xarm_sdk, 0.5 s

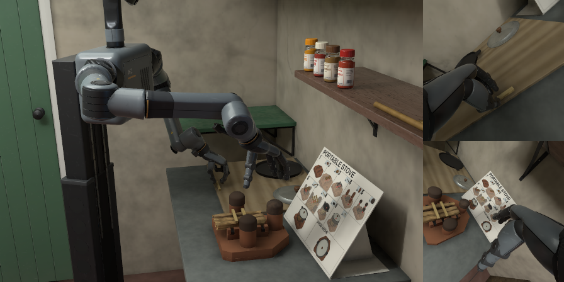R 630 -292 315, 0 0 -100, 58 81 0, 96, tips 17 -13 122, 29 106 123, 6 107 125, -18 107 121. L 319 301 44, 0 1 -100, -91 -42 0, 15, tips 17 -31 124, 25 -63 125, 6 -62 125, -13 -40 66. Base. Camera 888 -1569 845, -29 91 -31, 96 29 -3
right.set_servo_cartesian([630.4, -292.5, 314.9, 179.9, -0.1, 144.5])
right.set_gripper_position(850)
right.move_thumb(16.9, -12.8, 121.9)
right.move_index(29.1, 106.0, 123.5)
right.move_middle(5.6, 107.1, 124.6)
right.move_ring(-18.0, 106.9, 121.0)
left.set_servo_cartesian([319.0, 301.5, 43.6, -179.8, 0.3, -65.1])
left.set_gripper_position(132)
left.move_thumb(16.8, -31.1, 123.8)
left.move_index(24.9, -62.6, 124.7)
left.move_middle(5.6, -62.5, 124.9)
left.move_ring(-13.1, -40.1, 66.5)
base.move(0.0, 0.0, 0.0)

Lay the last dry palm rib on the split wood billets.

right.set_servo_cartesian([630.5, -292.6, 314.9, 179.9, -0.1, 144.5])
right.move_thumb(16.8, -12.7, 121.9)
right.move_index(29.1, 105.9, 123.5)
right.move_middle(5.6, 107.0, 124.6)
right.move_ring(-18.0, 106.8, 121.1)
left.set_servo_cartesian([318.5, 301.6, 28.5, -179.8, 0.3, -65.1])
left.move_thumb(17.1, -30.6, 123.8)
left.move_index(24.5, -62.6, 124.7)
left.move_ring(-13.3, -39.8, 66.1)
base.move(0.0, 0.2, 0.0)
